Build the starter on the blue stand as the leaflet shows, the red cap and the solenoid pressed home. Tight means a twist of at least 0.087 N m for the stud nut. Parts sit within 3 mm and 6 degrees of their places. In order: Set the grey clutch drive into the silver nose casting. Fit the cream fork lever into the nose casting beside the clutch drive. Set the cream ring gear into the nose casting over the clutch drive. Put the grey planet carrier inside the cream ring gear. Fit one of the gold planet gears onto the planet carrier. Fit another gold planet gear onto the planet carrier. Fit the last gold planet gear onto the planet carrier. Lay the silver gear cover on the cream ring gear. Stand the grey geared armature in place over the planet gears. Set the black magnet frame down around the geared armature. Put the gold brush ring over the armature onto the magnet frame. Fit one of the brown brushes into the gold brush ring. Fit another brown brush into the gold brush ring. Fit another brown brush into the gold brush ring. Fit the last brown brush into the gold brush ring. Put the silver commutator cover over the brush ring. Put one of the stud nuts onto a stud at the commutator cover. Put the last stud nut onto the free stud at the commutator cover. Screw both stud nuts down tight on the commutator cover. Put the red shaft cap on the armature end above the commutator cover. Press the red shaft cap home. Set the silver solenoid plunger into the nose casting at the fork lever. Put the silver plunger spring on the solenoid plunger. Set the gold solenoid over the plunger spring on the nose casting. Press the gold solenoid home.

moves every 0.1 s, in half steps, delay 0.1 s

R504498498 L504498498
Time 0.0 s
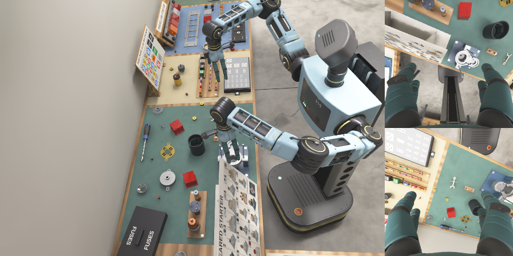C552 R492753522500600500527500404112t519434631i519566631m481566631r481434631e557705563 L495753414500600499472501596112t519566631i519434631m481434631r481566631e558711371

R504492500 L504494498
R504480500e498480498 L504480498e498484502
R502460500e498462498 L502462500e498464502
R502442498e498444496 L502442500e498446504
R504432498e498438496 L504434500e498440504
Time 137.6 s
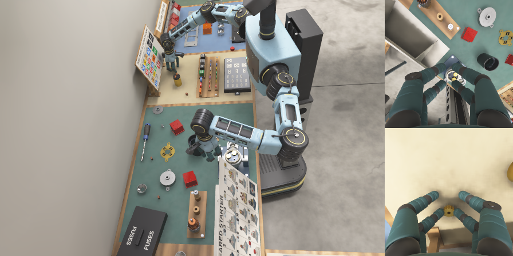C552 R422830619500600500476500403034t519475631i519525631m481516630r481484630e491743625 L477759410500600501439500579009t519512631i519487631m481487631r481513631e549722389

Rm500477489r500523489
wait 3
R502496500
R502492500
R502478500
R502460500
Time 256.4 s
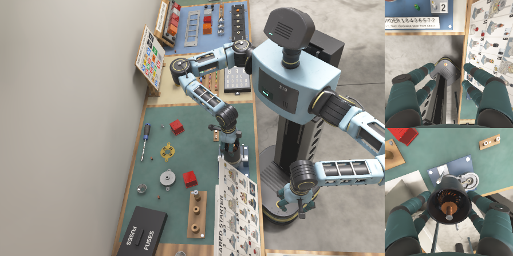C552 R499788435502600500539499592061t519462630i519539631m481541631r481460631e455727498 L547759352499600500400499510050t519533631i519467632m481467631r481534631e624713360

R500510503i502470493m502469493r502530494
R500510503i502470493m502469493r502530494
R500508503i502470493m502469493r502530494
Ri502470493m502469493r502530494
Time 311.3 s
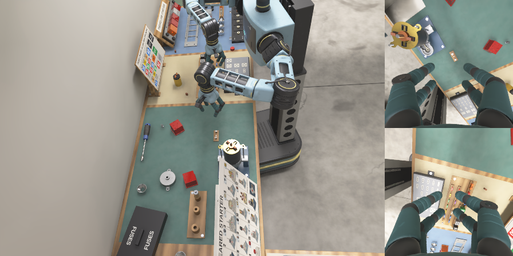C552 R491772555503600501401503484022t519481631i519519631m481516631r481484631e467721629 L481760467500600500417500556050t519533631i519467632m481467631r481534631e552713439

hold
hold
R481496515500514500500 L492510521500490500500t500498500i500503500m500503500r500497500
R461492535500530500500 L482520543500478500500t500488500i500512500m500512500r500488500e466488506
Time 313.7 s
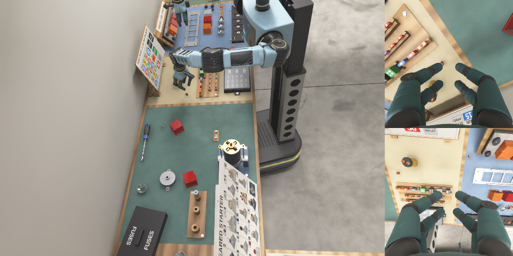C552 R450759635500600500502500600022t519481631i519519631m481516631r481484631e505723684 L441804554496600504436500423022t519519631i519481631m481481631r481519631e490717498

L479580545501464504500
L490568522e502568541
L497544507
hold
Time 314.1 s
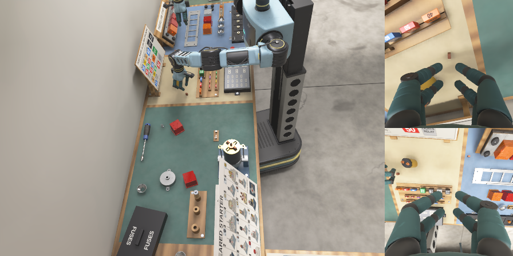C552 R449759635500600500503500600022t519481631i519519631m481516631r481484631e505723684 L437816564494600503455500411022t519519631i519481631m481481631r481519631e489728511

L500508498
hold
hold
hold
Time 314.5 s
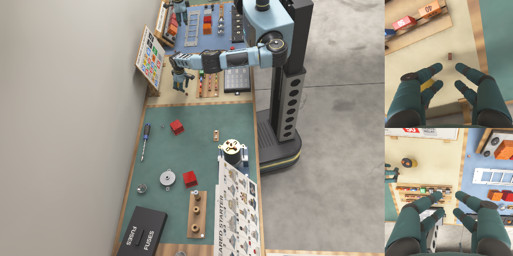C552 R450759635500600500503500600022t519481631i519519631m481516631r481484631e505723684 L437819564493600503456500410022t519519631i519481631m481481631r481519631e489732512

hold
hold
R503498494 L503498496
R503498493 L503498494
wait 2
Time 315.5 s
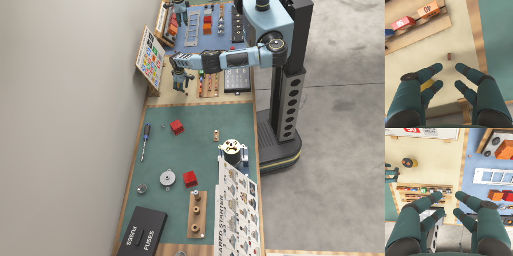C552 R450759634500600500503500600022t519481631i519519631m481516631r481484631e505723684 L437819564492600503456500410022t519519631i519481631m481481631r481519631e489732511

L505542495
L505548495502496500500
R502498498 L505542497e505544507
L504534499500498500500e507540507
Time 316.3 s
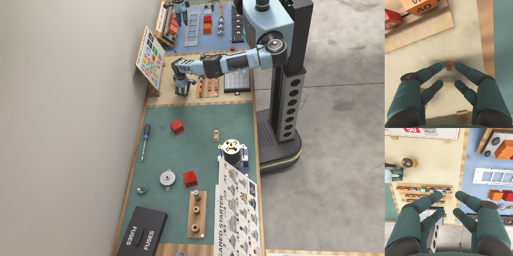C552 R450759634500600500503500600022t519481631i519519631m481516631r481484631e505723684 L437829563492600504459500409022t519519631i519481631m481481631r481519631e490739512

L502498498
hold
Lt500494500i500505500m500504500r500496500
hold
Lt500494500i500505500m500504500r500496500
Lt500494500i500505500m500504500r500496500
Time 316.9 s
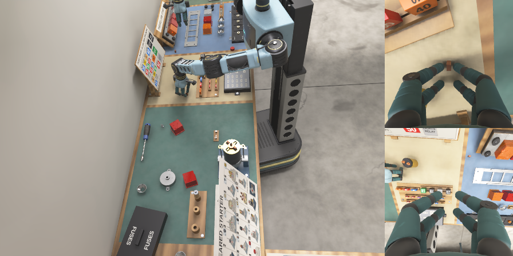C552 R450759634500600500503500600022t519481631i519519631m481516631r481484631e505723684 L437829563492600504459500409013t519514631i519485631m481484631r481516631e490739512

Lt500494500i500505500m500504500r500496500
Lt500494500i500505500m500504500r500496500
Lt500499500i500501500m500504500r500496500
Lm500504500r500496500
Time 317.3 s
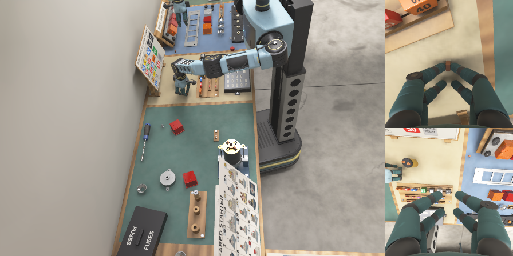C552 R450759634500600500503500600022t519481631i519519631m481516631r481484631e505723684 L437829563492600504459500409005t519509632i519488632m481488631r481512631e490739512

Lm500504500r500496500
Lm500504500r500496500
Lm500504500r500496500
Lt500496498i500505498m500503499r500497499
Lt500490496i500514495m500510495r500490495
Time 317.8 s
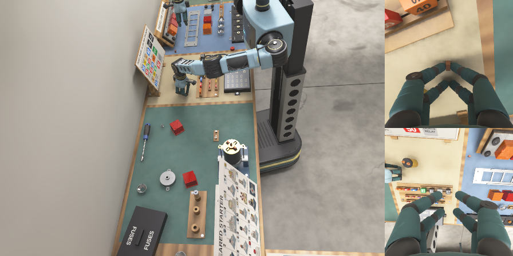C552 R450759634500600500503500600022t519481631i519519631m481516631r481484631e505723684 L437829563492600504459500409006t519510632i519487632m481493631r481508631e490739512

Lt500485493i500521490m500518490r500482490
Lt500485492i500524488m500520488r500480488
L502496498
L502488498t500486493
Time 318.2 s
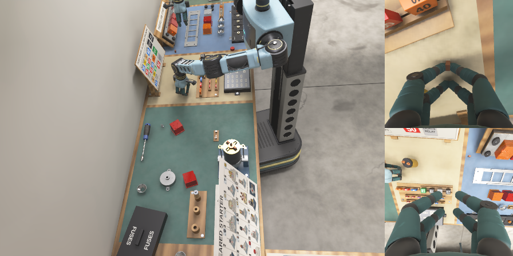C552 R450759634500600500503500600022t519481631i519519631m481516631r481484631e505723684 L437829563492600504459500409002t519507631i519489631m481495630r481506630e490739512

L502476498
L502464498i500524487
L502456498
L504462499
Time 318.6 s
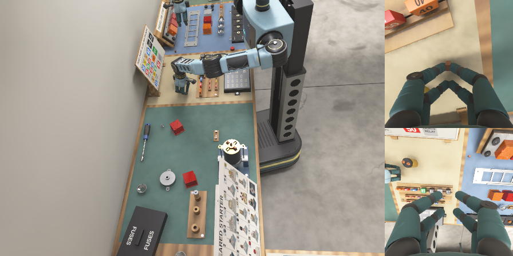C552 R450759634500600500503500600022t519481631i519519631m481516631r481484631e505723684 L437826563492600504459500409002t519507630i519489631m481495630r481505630e490737511

L502474498
hold
L502494498
hold
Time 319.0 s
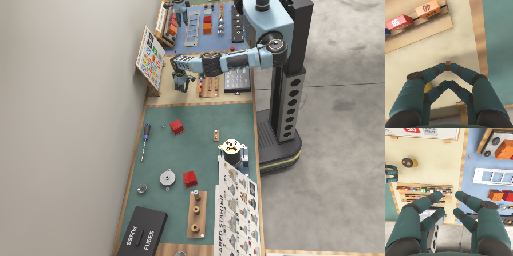C552 R450759634500600500503500600022t519481631i519519631m481516631r481484631e505723684 L437822563492600504459500409002t519507630i519489631m481495630r481505630e489734510

hold
L503474496
L505446495
L510414479502492500500
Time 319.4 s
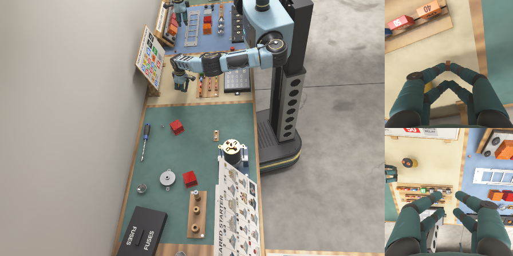C552 R450759634500600500503500600022t519481631i519519631m481516631r481484631e505723684 L437820563492600504459500409002t519507630i519489631m481495630r481505630e489734509

L518398461502484500500
L530404428502476500500
L541418402500474498500
L551434381500472498500
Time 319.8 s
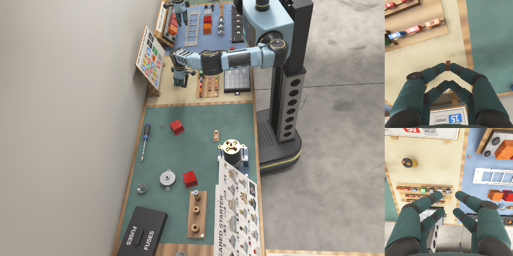C552 R450759634500600499503501600022t519481631i519519631m481516631r481484631e505723684 L440806556491599504467501406002t519507630i519489631m481495630r481505630e489723500

L555442372500470498500
L557448368500468498500
L558450366500468498500
L556452366500470498500
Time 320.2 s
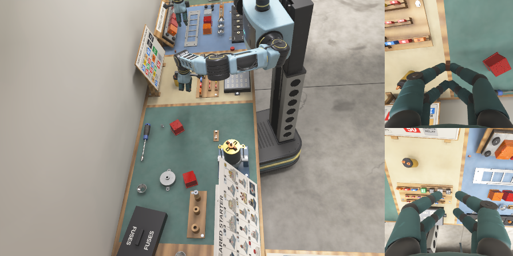C552 R450759634500600499503501600022t519481631i519519631m481516631r481484631e505723684 L447796537490599503482501402002t519507630i519489631m481495630r481505630e495713481

L556452366500470498500e580462397
L556452366500470498500
L558452366500468498500
L558452366500470498500
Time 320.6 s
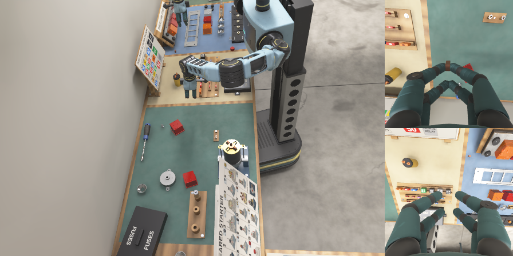C552 R450759634500600499503501600022t519481631i519519631m481516631r481484631e505723684 L456789516490599502498502400002t519507630i519489631m481495630r481505630e507706464

L557452368500470498500
L556452366500470498500e614524422
L556452366498468498500e617538428
L556452366498468498500e620552437
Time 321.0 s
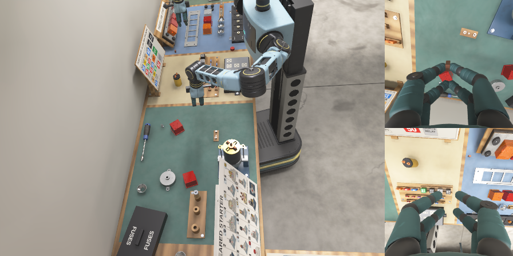C552 R450759634500600499503501600022t519481631i519519631m481516631r481484631e505723684 L464781495489599502515503401002t519507630i519489631m481495630r481505630e525706449

L556452366498468498500e615556450
L556452366498470498500e609554463
L556452366498470498500e602550474
L556452366498468498500
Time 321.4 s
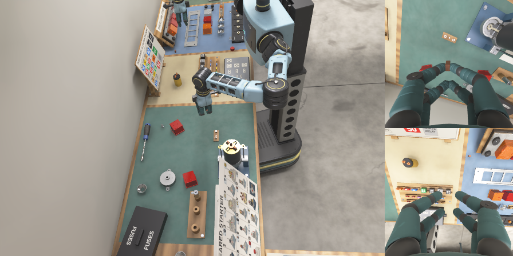C552 R450759634500600500503500600022t519481631i519519631m481516631r481484631e505723684 L472773474490599500531503405002t519507630i519489631m481495630r481505630e544714440

L558452366500468498500
L556452366500468498500
L556454366500468498500
L556454366498470498500t500487494
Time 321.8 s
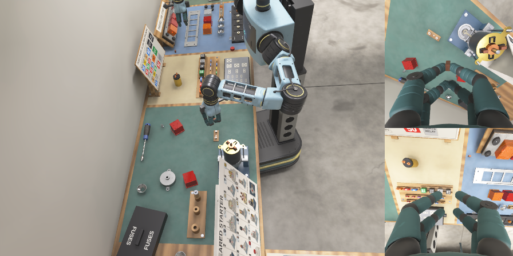C552 R450759634500600500503500600022t519481631i519519631m481516631r481484631e505723684 L481766454490599499547504412002t519507630i519489631m481495630r481505630e559722438

L555462368498470500500
L551496381498472500500
L545538401498474500500
L531578435498482498500e531532508
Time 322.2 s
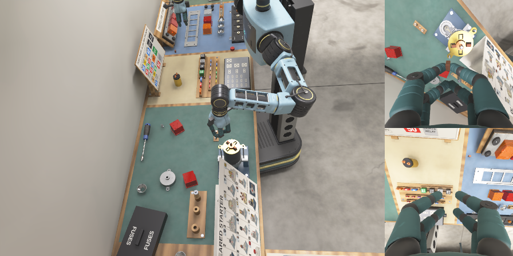C552 R450759634500600500503500600022t519481631i519519631m481516631r481484631e505723684 L489761434490599498560505420002t519507631i519489631m481495630r481505630e567728438

L519600465e523528506
L509596485e515522505
L505578497
L504548501
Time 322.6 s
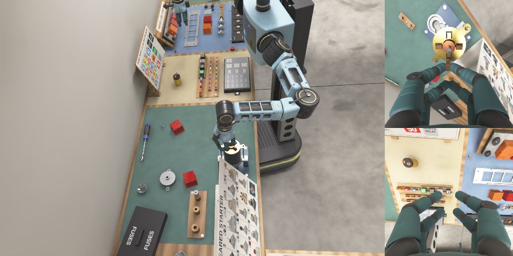C552 R450759634500600500503500600022t519481631i519519631m481516631r481484631e505723684 L491777427491600497565504424002t519507631i519489631m481495630r481505630e572733439

hold
hold
hold
hold
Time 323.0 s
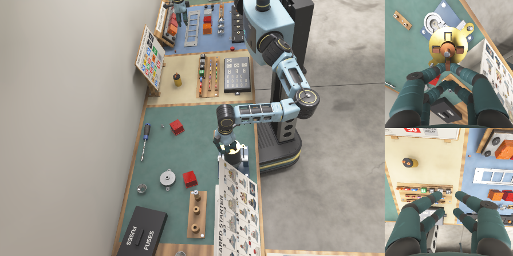C552 R450759634500600500503500600022t519481631i519519631m481516631r481484631e505723684 L492780427491600497565504424002t519507631i519489631m481495630r481505630e572733440

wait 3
L502498502i500525486
hold
hold
L501502504
L503504505
L503508505
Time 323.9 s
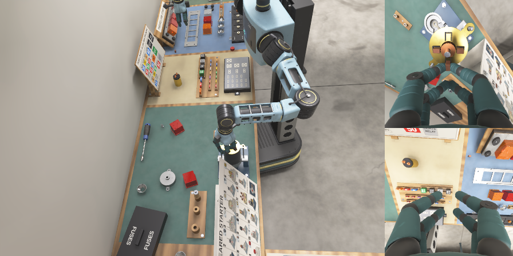C552 R450759634500600500503500600022t519481631i519519631m481516631r481484631e505723684 L492780427491600497565504424002t519507631i519489631m481495630r481505630e572733440

L503510505500500502500
L503512505
L503512505
L504512503
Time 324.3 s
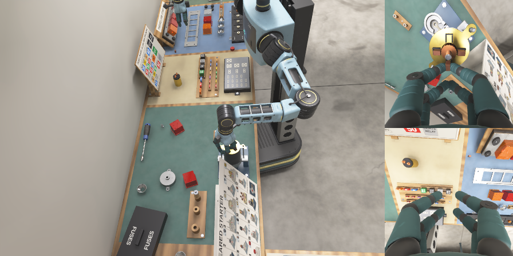C552 R450759634500600500503500600022t519481631i519519631m481516631r481484631e505723684 L492782428490599497565504424002t519507631i519489631m481495630r481505630e573734440

L502512502
hold
L502498500
hold
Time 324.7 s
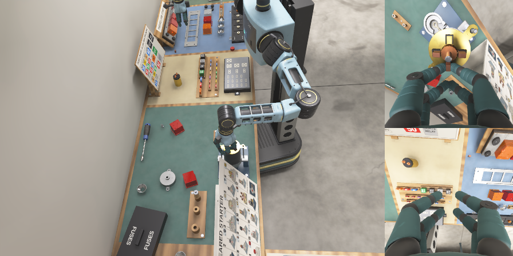C552 R450759634500600500503500600022t519481631i519519631m481516631r481484631e505723684 L492783428490599497565504424002t519508631i519490630m481495630r481505630e573734440

hold
hold
hold
hold
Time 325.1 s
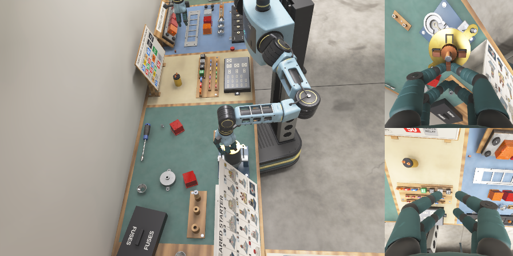C552 R450759634500600500503500600022t519481631i519519631m481516631r481484631e505723684 L492783428490599497564504424002t519508631i519490630m481495630r481505630e573734440

L502500502500502500500
L502500502498502498500
L502502502496504497500
L502506500
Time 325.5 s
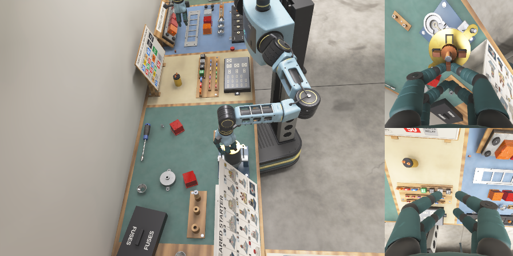C552 R450759634500600500503500600022t519481631i519519631m481516631r481484631e505723684 L492783428490599497564504423002t519508631i519490630m481495630r481505630e573734440

L502510500
Li500523487
L502500500
hold
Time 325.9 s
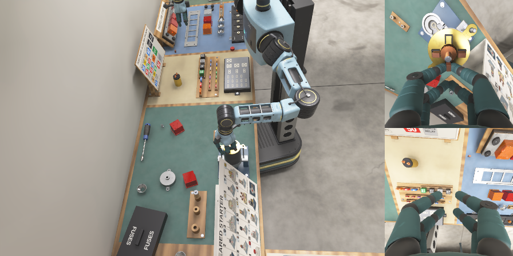C552 R450759634500600500503500600022t519481631i519519631m481516631r481484631e505723684 L492783428491600496563502422002t519508631i519491630m481495630r481505630e573733440

hold
hold
Li500522489
hold
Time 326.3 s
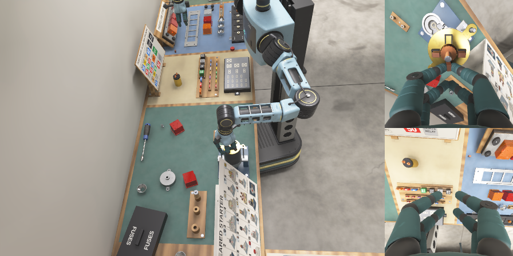C552 R450759634500600500503500600022t519481631i519519631m481516631r481484631e505723684 L492783428492600496563502422002t519509631i519491630m481495630r481505630e573733440

hold
L502498500500502500500
L500496502500506500500
L500498502
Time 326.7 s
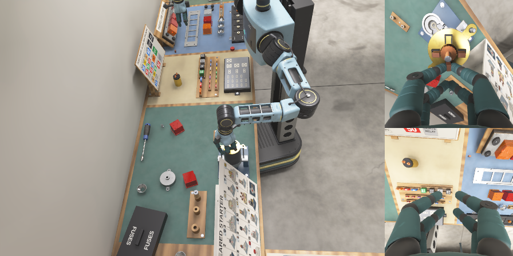C552 R450759634500600500503500600022t519481631i519519631m481516631r481484631e505723684 L492783428492600496563502422002t519509631i519490630m481495630r481505630e573733440

L500504502500506500500
L502508502
L502510502
L502510500
